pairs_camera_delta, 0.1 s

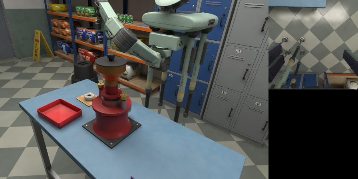R -208 -302 1133, -5 88 47, -78 -33 54, 120. Camera 512, 5 -88 -47

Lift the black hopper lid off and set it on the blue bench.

position x=+1 y=-19 z=-10 rotation rx=+0.0 ry=+0.0 rz=+0.0
